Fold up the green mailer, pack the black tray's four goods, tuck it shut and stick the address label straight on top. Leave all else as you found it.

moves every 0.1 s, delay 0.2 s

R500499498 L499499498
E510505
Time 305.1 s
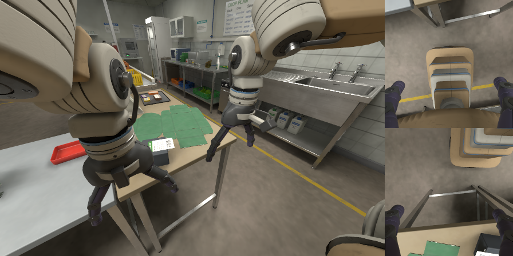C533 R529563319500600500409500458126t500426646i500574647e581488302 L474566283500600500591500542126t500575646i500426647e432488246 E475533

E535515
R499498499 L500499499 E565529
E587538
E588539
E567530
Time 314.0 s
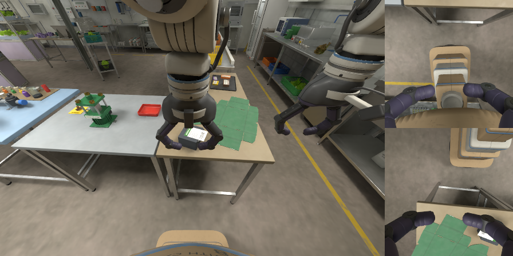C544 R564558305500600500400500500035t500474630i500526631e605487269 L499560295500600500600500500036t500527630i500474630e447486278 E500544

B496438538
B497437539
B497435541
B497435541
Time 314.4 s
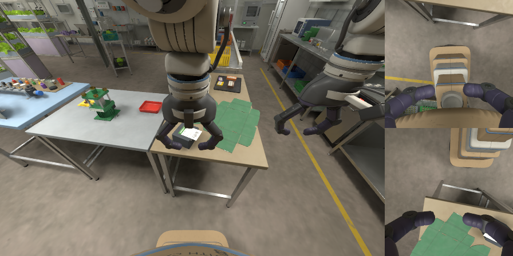C544 R565557305500600500400500500035t500474630i500526631e605487270 L500560295500600500600500500036t500527630i500474630e447486278 E500544

B496432542
B496432542
B496429544
B497429544
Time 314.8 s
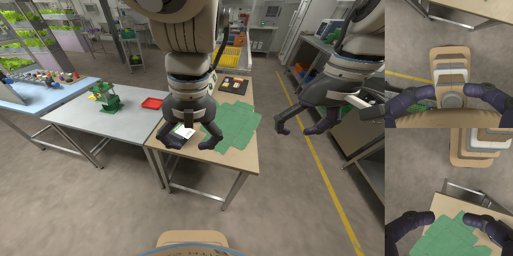C544 R564558305500600500400500500035t500474630i500526631e605487269 L499560295500600500600500500036t500527630i500474630e446486278 E500544

B497430544
B496427546
B496427545
B496427544
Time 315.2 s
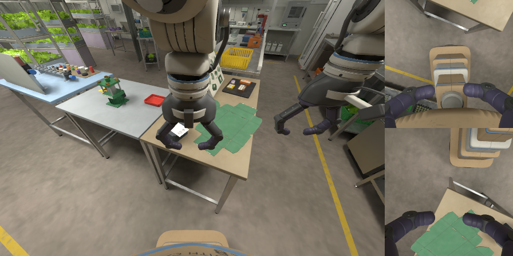C544 R564557305500600500400500500035t500474630i500526631e605487270 L499560296500600500600500500036t500527630i500474630e447486278 E500544

B496426545
B496425547
B497426546
B497428545
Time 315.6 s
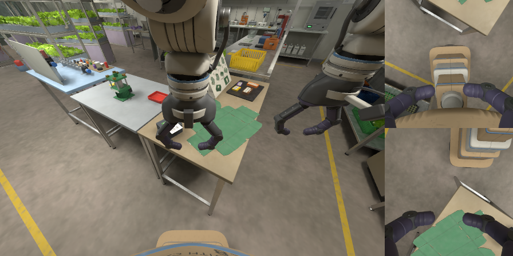C544 R564557305500600500400500500035t500474630i500526631e605487270 L499560295500600500600500500036t500527630i500474630e447486278 E500544

B496427546
B496428545
B496429544
B497429544
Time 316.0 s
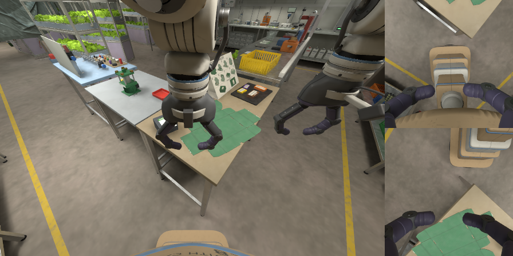C544 R564558305500600500400500500035t500474630i500526631e605487270 L499560296500600500600500500036t500527630i500474630e446486278 E500544

B497430544
B497432542
B496433541
B496433541
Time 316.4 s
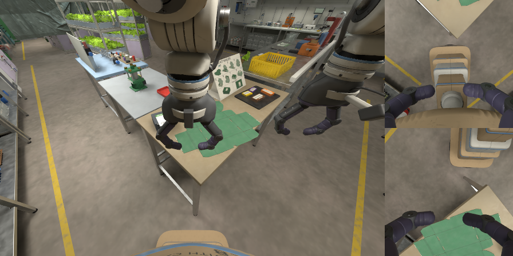C544 R564558305500600500400500500035t500474630i500526631e605487270 L499560296500600500600500500036t500527630i500474630e446486278 E500544

B496436540
B497437539
B497439538
B497441536
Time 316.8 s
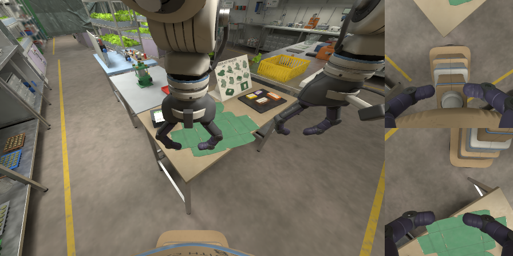C544 R564557305500600500400500500035t500474630i500526631e605487270 L499560295500600500600500500036t500527630i500474630e446486278 E500544

L498499499 B496443535
B496445535
B497447533
B497449531
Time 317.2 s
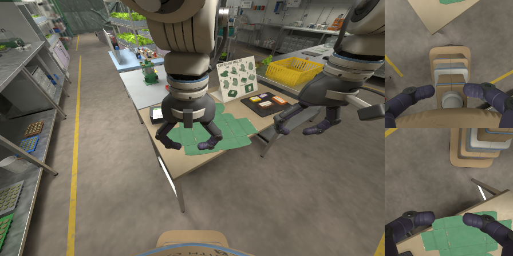C544 R564558305500600500400500500035t500474630i500526631e605487269 L499560295500600500600500500036t500527630i500474630e446486278 E500544

B497452529
B497456528
B497458527
B497461525
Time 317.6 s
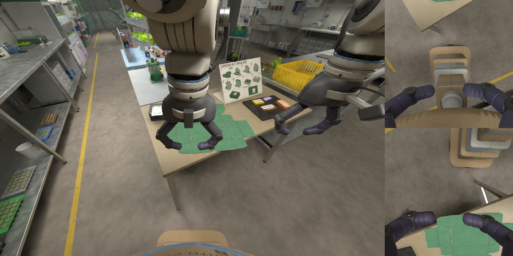C544 R564558305500600500400500500035t500474630i500526631e605487270 L499560295500600500600500500036t500527630i500474630e446486278 E500544

B498464522
B498466521
B498470518
B498473517
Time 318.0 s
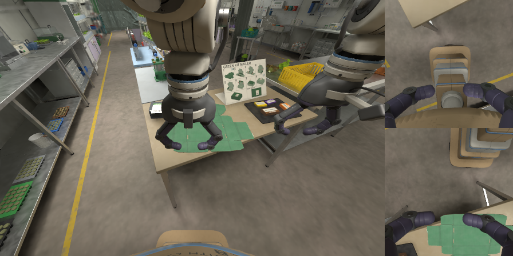C544 R564557305500600500400500500035t500474630i500526631e605487270 L499560295500600500600500500036t500527630i500474630e446486278 E500544

B498476515
B498479513
B498482511
B499485510
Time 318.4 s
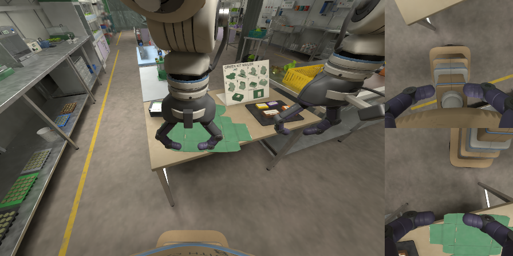C544 R564557305500600500400500500035t500474630i500526631e605487269 L499560295500600500600500500036t500527630i500474630e446486278 E500544

B499489507
B500492505
hold
hold
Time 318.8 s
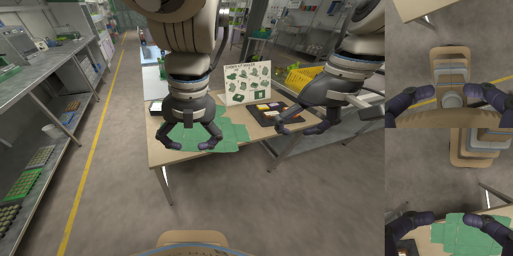C544 R564558305500600500400500500035t500474630i500526631e605487270 L499560295500600500600500500036t500527630i500474630e446486278 E500544

hold
hold
hold
hold
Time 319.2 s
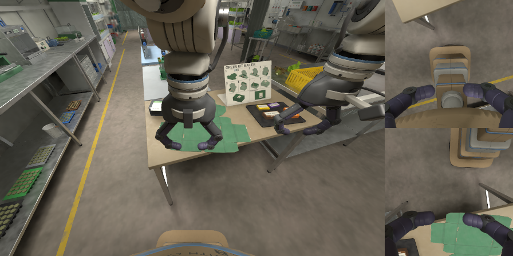C544 R564557304500600500400500500035t500474630i500526631e605487269 L499560295500600500600500500036t500527630i500474630e446486278 E500544

hold
hold
hold
B503497502
B508491506
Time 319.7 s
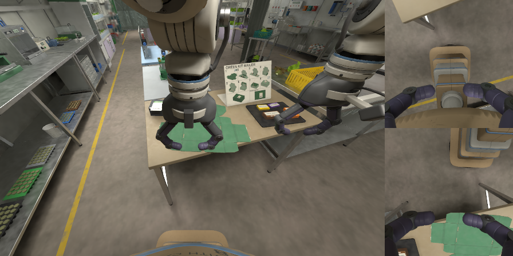C544 R564557304500600500400500500035t500474630i500526631e605487269 L499560295500600500600500500036t500527630i500474630e446486278 E500544

B516483511
B523475516
B530468521
B536462526
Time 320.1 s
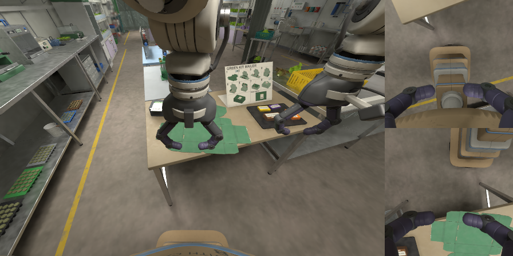C544 R565557305500600500400500500035t500474630i500526631e606487271 L500560296500600500600500500036t500527630i500474630e448486279 E500544

B541458529
B545453532
B546452532
B548450533
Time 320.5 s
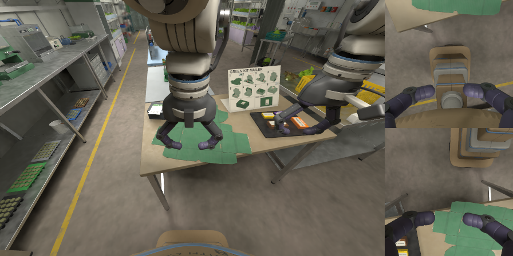C544 R565557305500600500400500500035t500474630i500526631e606487270 L500560296500600500600500500036t500527630i500474630e447486279 E500544

B549450534
B548450534
B543455531
B540458528
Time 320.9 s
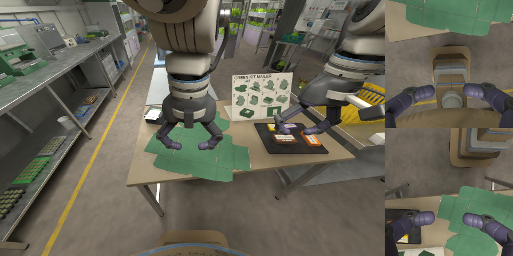C544 R564557305500600500400500500035t500474630i500526631e605487270 L500560296500600500600500500036t500527630i500474630e447486278 E500544

B536463525
B530469520
B523476516
B515484511
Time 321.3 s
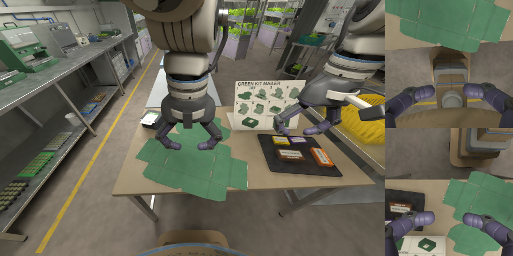C544 R564557304500600500400500500035t500474630i500526631e604487269 L499560295500600500600500501036t500527630i500474630e445485277 E500544

B508491506
hold
hold
hold
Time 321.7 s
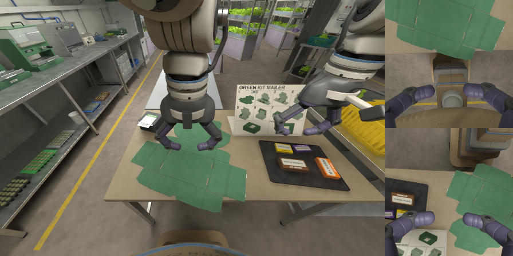C544 R564557304500600500400500500035t500474630i500526631e604487268 L499560295500600500600500500036t500527630i500474630e445485277 E500544

hold
hold
L498500502
L493503510502500498500
